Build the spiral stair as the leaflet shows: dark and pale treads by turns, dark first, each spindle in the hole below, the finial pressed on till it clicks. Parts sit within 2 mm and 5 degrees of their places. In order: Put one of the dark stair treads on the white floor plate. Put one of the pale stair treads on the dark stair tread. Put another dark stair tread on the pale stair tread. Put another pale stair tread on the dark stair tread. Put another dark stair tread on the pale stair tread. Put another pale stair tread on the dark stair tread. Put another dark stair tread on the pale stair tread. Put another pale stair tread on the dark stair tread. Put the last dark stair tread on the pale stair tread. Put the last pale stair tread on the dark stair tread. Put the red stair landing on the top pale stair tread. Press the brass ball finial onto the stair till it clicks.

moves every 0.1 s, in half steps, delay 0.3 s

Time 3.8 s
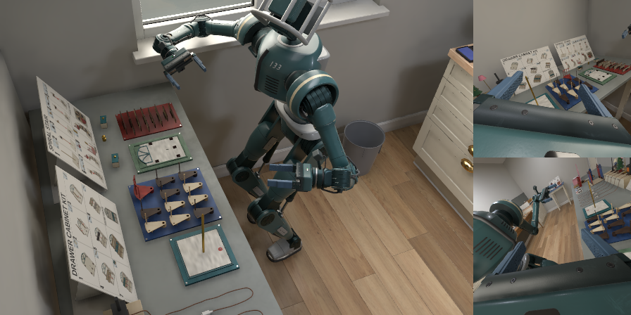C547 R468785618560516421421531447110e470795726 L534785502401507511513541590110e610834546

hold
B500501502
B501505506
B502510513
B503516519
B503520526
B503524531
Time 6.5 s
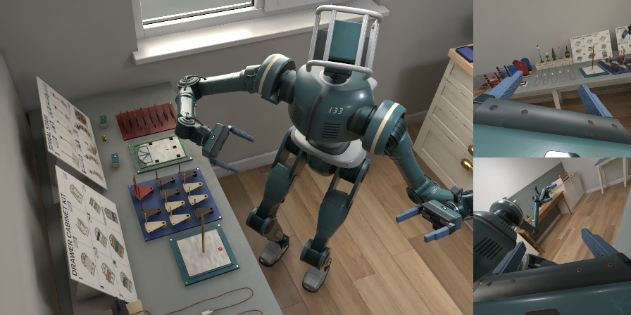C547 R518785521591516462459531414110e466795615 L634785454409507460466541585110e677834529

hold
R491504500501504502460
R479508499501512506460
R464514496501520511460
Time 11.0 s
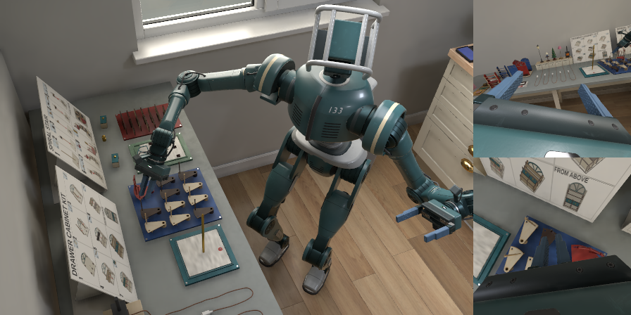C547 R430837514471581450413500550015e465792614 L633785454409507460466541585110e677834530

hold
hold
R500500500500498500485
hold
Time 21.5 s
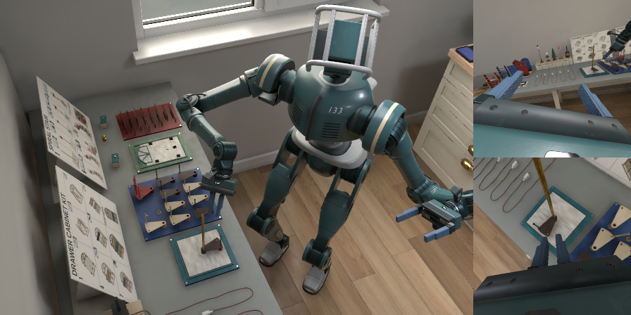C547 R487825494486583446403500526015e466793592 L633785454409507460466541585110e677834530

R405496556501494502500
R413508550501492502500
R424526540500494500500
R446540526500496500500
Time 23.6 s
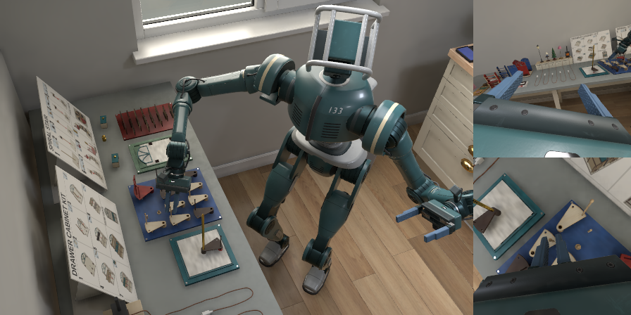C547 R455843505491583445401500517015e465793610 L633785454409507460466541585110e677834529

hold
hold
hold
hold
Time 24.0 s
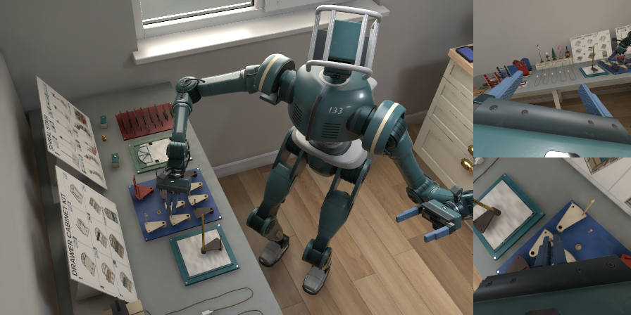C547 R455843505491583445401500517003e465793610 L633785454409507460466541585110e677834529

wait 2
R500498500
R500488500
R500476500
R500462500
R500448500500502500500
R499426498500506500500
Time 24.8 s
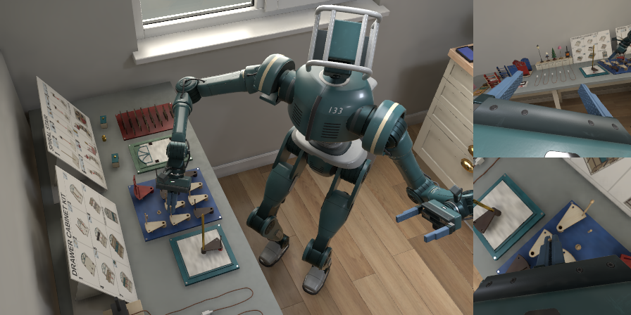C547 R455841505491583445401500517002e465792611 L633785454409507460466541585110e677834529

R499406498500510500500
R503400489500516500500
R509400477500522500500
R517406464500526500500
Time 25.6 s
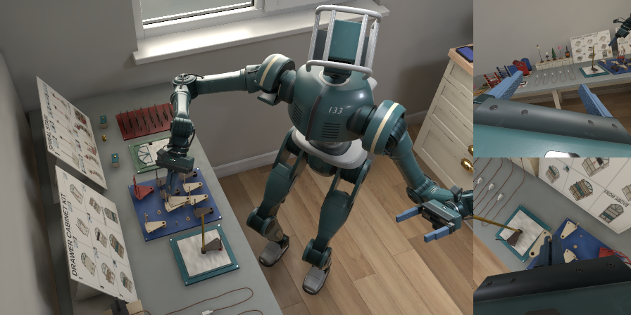C547 R457807500480583447406500535003e463783599 L633785454409507460466541585110e677834529

R530436446500522500500
R526460455501516502500
R519482467499508503500
R510496484498504501500
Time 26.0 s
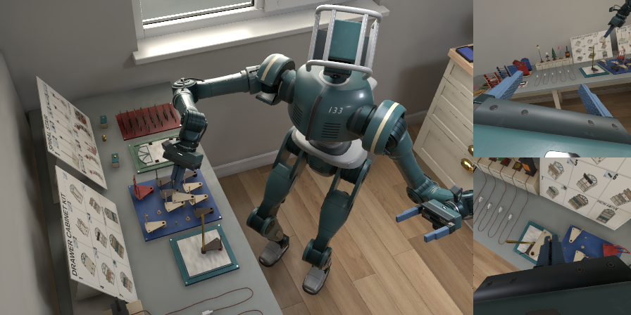C547 R463790489471583452415501552003e465774581 L633785454409507460466541585110e677834530

hold
hold
R508502489500498500507
R513502477
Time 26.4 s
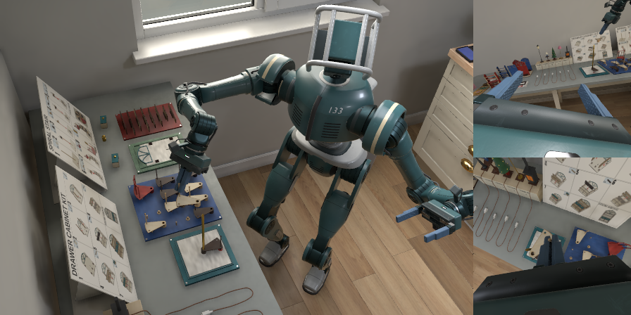C547 R467786483467582454418500558003e467772575 L633785454409507460466541585110e677834530

R517502473500500500500
R517502476500502500507
R512504480
R510508486
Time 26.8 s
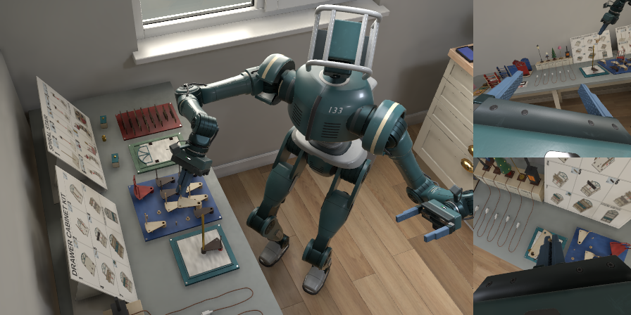C547 R469786480468582454418500557003e469772572 L633785454409507460466541585110e677834530

R505514493
R501520497
R501526502
R503528505
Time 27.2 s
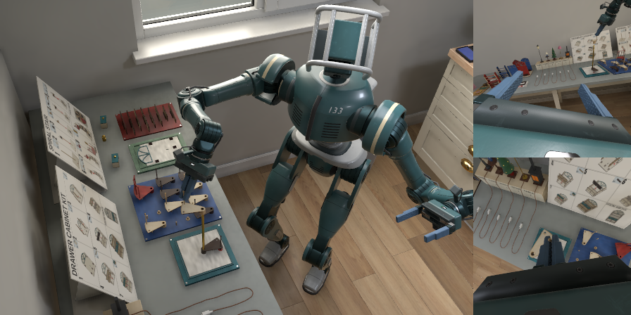C547 R471788477467582454418500558003e470773569 L633785454409507460466541585110e677834530

R507524514
R510518524
R515514528
R519514528
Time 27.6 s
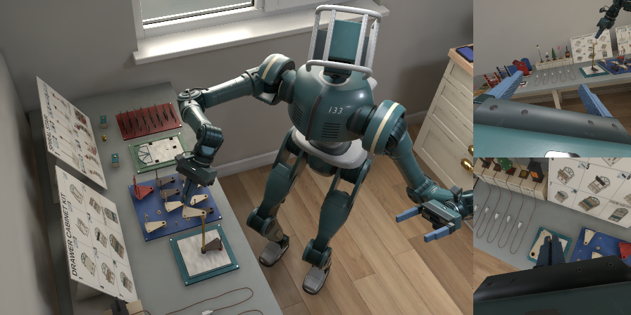C547 R472794478467582454418500558003e469776571 L633785454409507460466541585110e677834530

R524516524
R526514520502500499507
R529514517
R530516514
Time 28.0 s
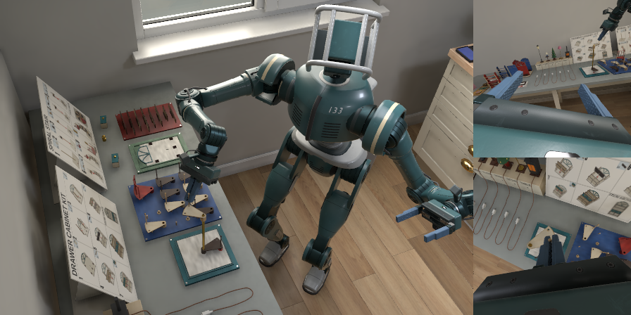C547 R475796483467582454418500558003e468778575 L633785454409507460466541585110e677834530

R532518510
R533520508
R535522502
R532524497
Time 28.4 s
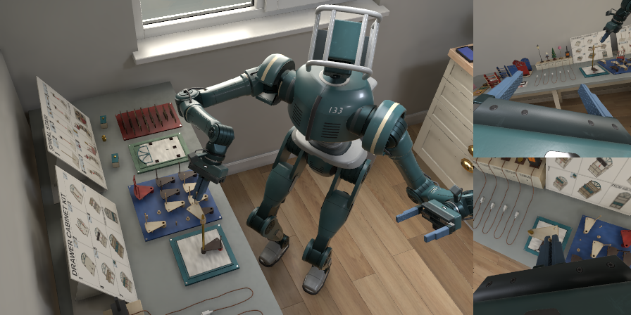C547 R482800487467583454418500558003e468780575 L633785454409507460466541585110e677834530

R532526492
R533528490
R531530486
R527534483
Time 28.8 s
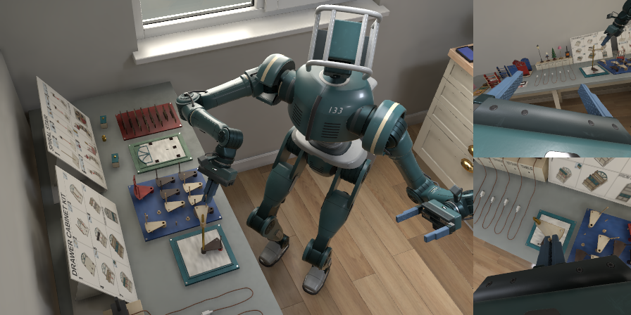C547 R488804487467583454418500558003e469782573 L633785454409507460466541585110e677834530

R521542484
R516550487
R507566492
R501584497500500500507
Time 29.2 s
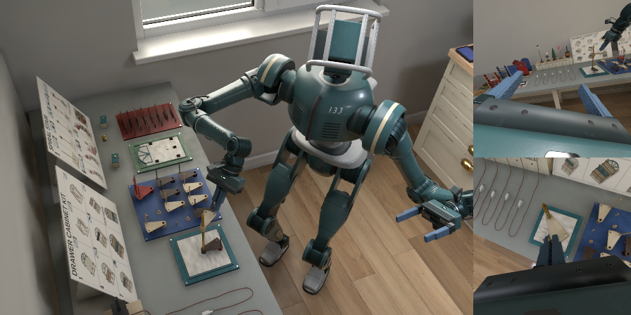C547 R495812483468583454418500558003e472786569 L633785454409507460466541585110e677834530

R498584501
R499564503
R499548503
R498536501
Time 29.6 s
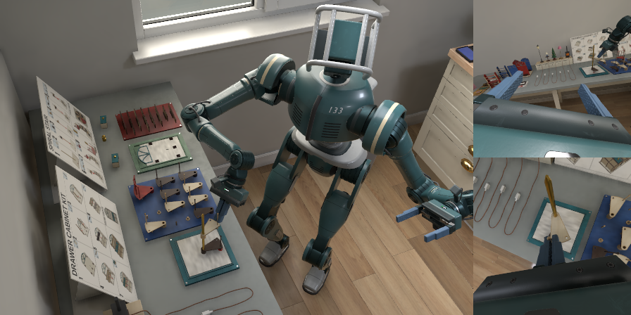C547 R495828482467583454418500558003e473793570 L633785454409507460466541585110e677834530

R500520500
hold
hold
hold
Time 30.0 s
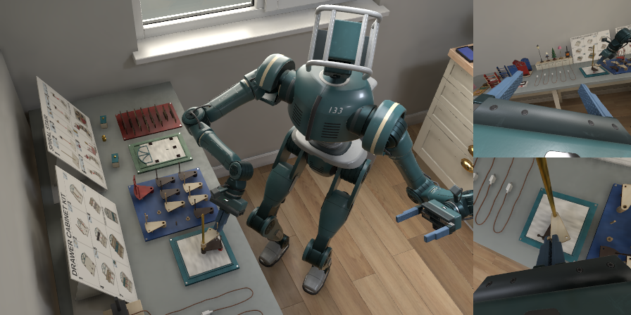C547 R495836482467583454418500558003e474797571 L633785454409507460466541585110e677834530

R500502500502498499500
R498506501502496499500
R498508501502496499500
R499510503
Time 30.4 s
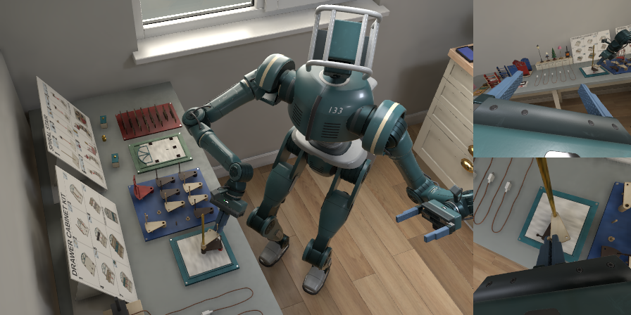C547 R496836482468583454418500557003e474797571 L633785454409507460466541585110e677834530

R501510502500498500500
R500510500
R500508500
hold
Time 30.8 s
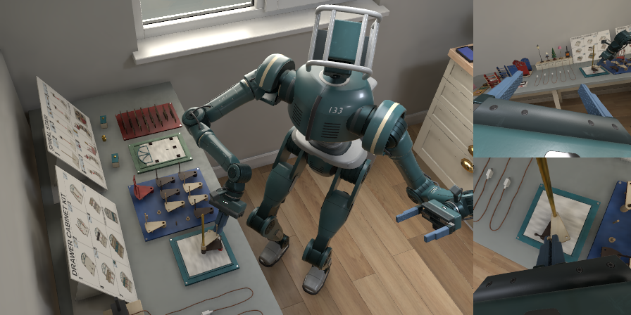C547 R495838483469583454417500555003e474797572 L633785454409507460466541585110e677834530

hold
hold
R500500500500500500513
hold
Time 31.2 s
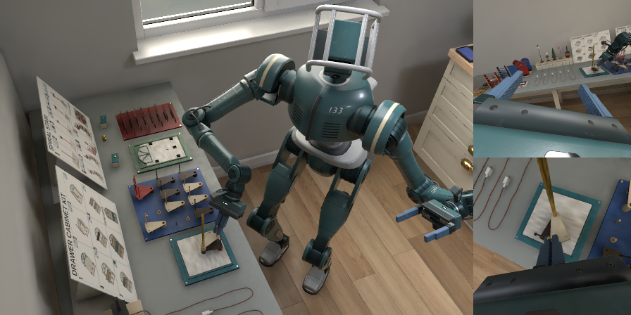C547 R495839483469583454417500555003e474798573 L633785454409507460466541585110e677834530

hold
hold
hold
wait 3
R504492503
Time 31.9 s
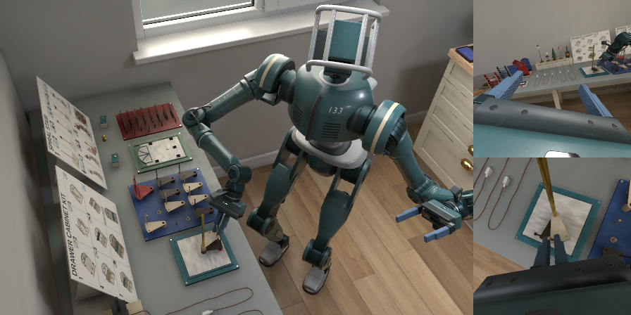C547 R495839483469583454417500555016e474798573 L633785454409507460466541585110e677834530

R507480510
R513462529500496500500
R514448553500488500500
R510442576502480499500e463466562
R501448589502474499500
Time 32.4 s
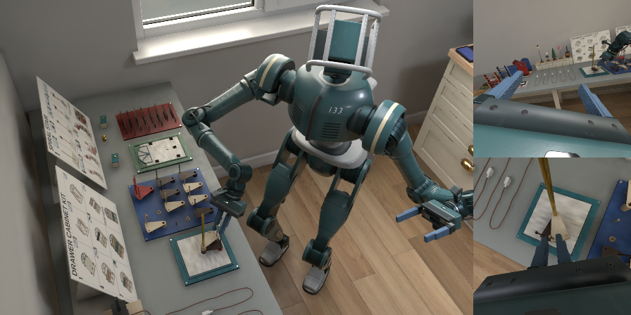C547 R496836484469583454416500555016e473796574 L633785454409507460466541585110e677834530

R484458594502472499500
R462470592504472498500
R439486582504472498500
R421502566502470499500
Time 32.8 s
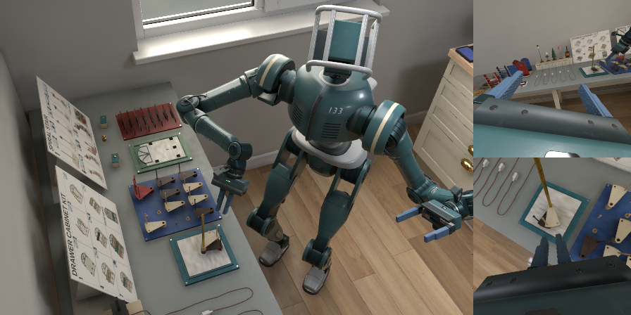C547 R498825501477583450409500541016e465790591 L633785454409507460466541585110e677834529

R419520549502472499500
R428538535502474499500
R450550521502480499500
R474548507500488500500
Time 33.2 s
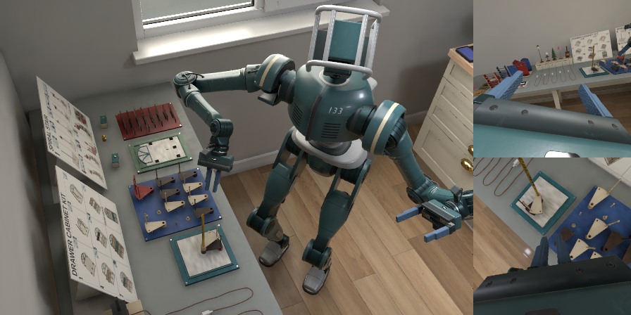C547 R484823516488584447402500521016e463783617 L633785454409507460466541585110e677834529

R493532499500494500500
R499514498
R502504499
hold
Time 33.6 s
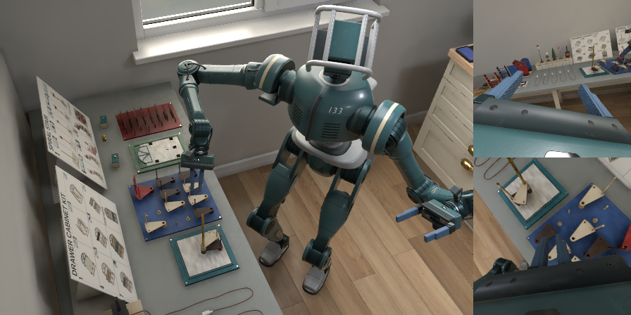C547 R476832520495584447400500509016e465784623 L633785454409507460466541585110e677834529

hold
R499510494
R500522487
R499534480
R499540476
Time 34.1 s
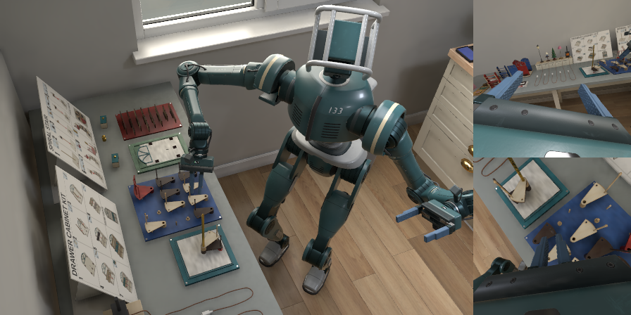C547 R476833520496585447400500509016e465784622 L633785454409507460466541585110e677834529

R500536478e499514476
R499528485e499506480
R498514492
hold
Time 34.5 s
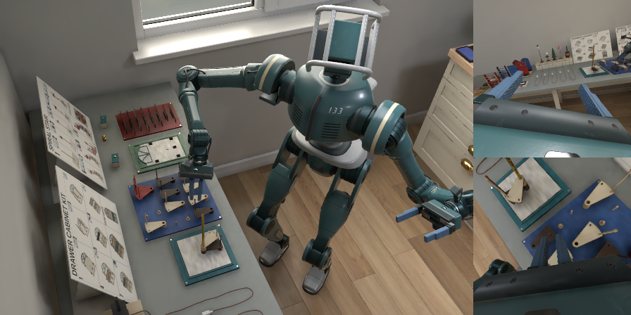C547 R476841515496585447400500508016e464788617 L633785454409507460466541585110e677834529

hold
R500500500500500500484
hold
hold
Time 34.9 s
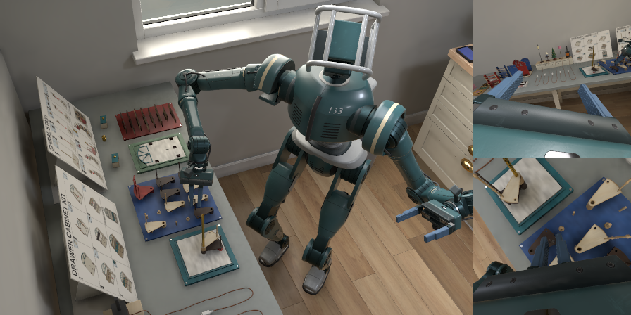C547 R475843513496585447400500509016e464789616 L633785454409507460466541585110e677834529

hold
hold
hold
hold
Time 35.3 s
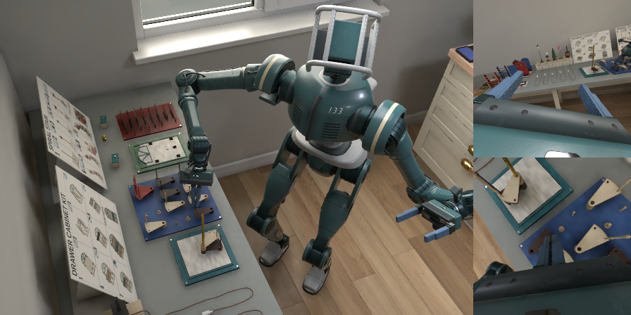C547 R475843513496585447400500509002e464789616 L633785454409507460466541585110e677834529

hold
R500498500
R500488500
R500476500
R500460500
R500444500
R500422500500506500500
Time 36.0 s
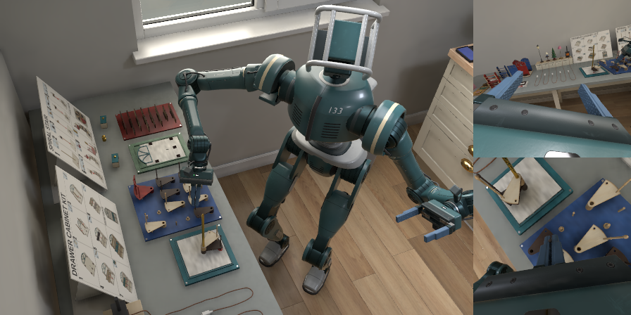C547 R475841513496585447400500509002e464788616 L633785454409507460466541585110e677834529

R498406496500512500500
R496400484500520500500
R495400469500528500500
R495406455500532500500
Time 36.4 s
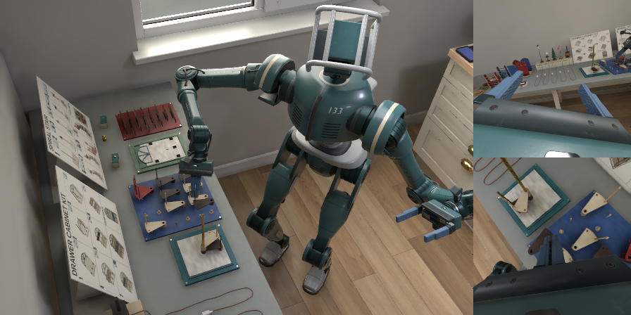C547 R475823513492584447401500514002e463784616 L633785454409507460466541585110e677834529

R495410446500530500500
R494412440500530500500e501462407
R494414440501530502500e507458406
R494422436501530502500e515460407
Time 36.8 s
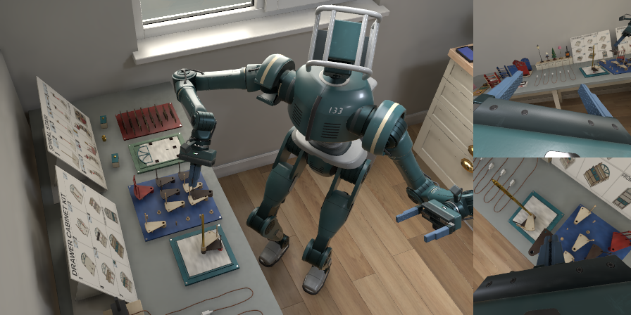C547 R474803503481585450407501536002e462779602 L633785454409507460466541585110e677834529

R494436433498528501500
R495462444498520501500
R498484461498510501500
R498496479500504500500
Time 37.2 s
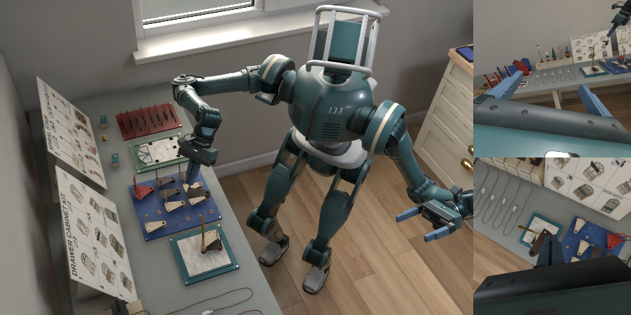C547 R473789492472585455415500553002e465771582 L633785454409507460466541585110e677834529

hold
hold
hold
hold
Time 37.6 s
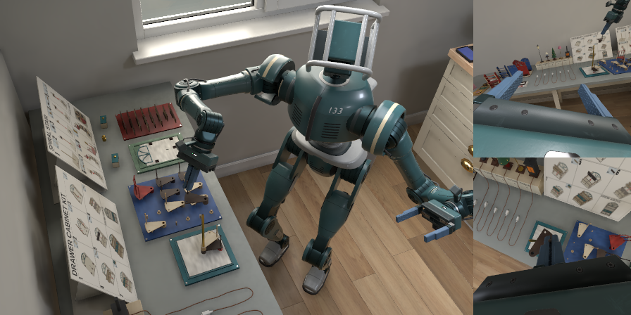C547 R472786486470585456418500557002e467769576 L633785454409507460466541585110e677834529

R499502494500500500507
R497502486
R496502475
R496500471500500500507
R495500473
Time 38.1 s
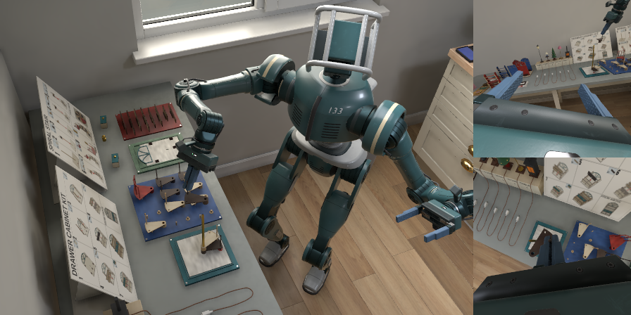C547 R472787485470585456418500557003e467769575 L633785454409507460466541585110e677834529

R496502479
R497504481
R498508483
R499514489
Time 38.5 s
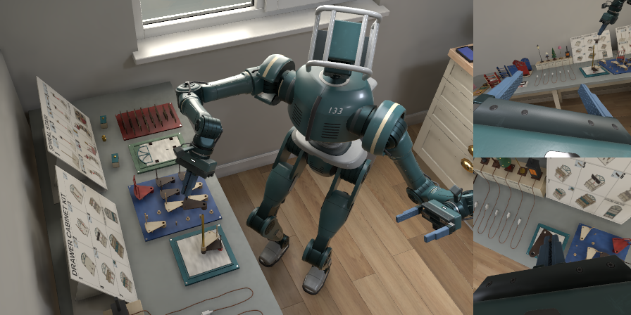C547 R471787479470585456418500557003e469768571 L633785454409507460466541585110e677834529

R499520498
R501526502
R501530506
R506528515
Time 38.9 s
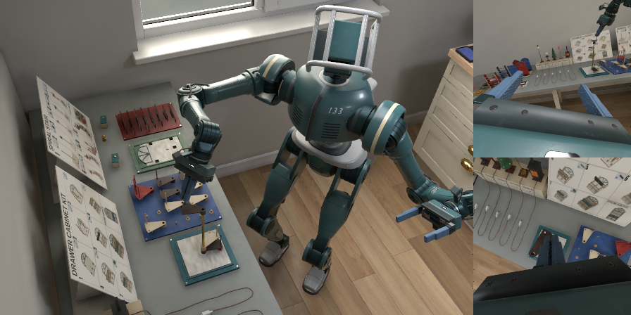C547 R471790477470585456418500557003e470770569 L633785454409507460466541585110e677834529

R513522525
R517518529
R521520527
R525522523502498499507
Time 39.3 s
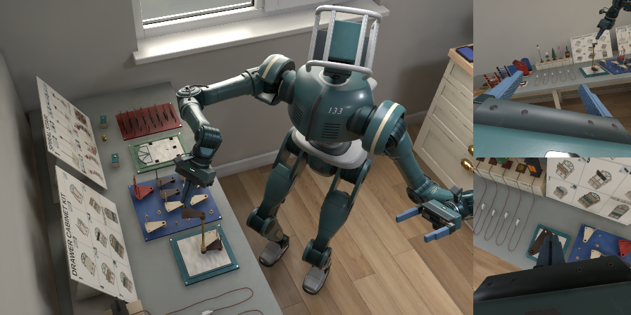C547 R472795480469584456418500557003e468773572 L633785454409507460466541585110e677834529

R526522520
R529524517
R532530515
R534534509
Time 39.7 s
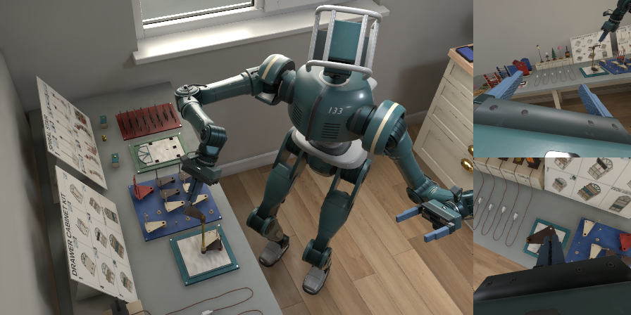C547 R476799485470585456418500557003e467775576 L633785454409507460466541585110e677834529

R534538505
R534542500
R532548497
R522564495
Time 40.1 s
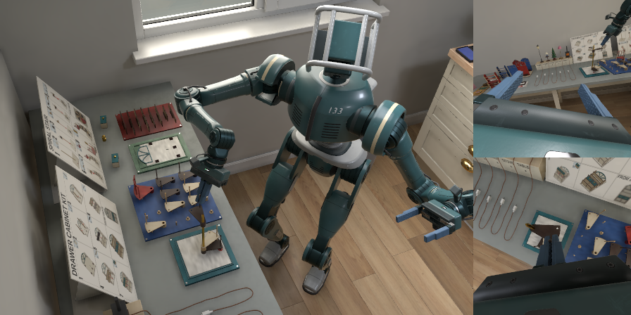C547 R483805487470585456418500557003e467779576 L633785454409507460466541585110e677834529

R512574496
R504576498
R500568500
R500552500
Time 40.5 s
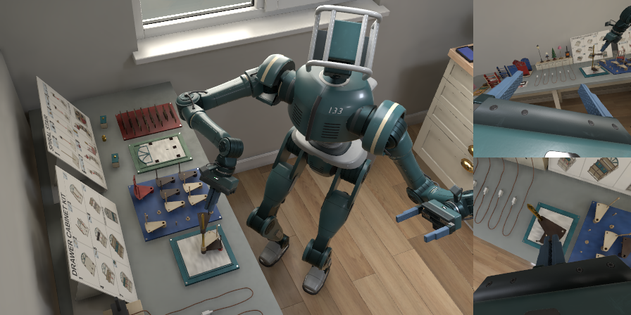C547 R489817487470585456418500557003e469785575 L633785454409507460466541585110e677834529

R498536501
R500518500
hold
hold
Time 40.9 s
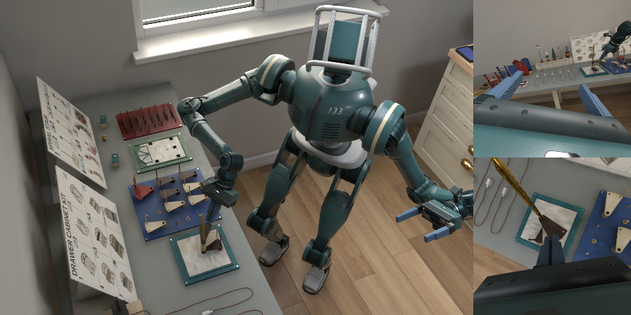C547 R489830486470585456418500557003e469790576 L633785454409507460466541585110e677834529

R500500500
hold
R500502500502500499500
R500506500504498498500
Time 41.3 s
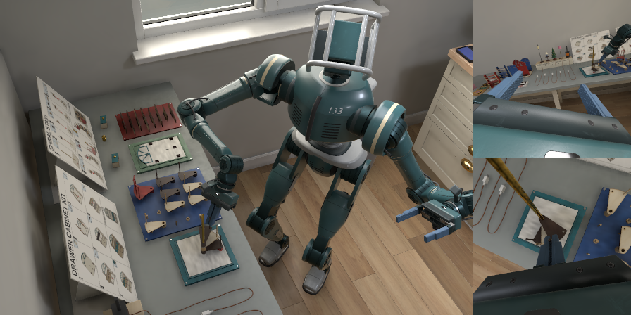C547 R489831486470585456418500557003e469791576 L633785454409507460466541585110e677834529

R499508498
R500508500
R500506500498500501500
R500504500496500502500
hold
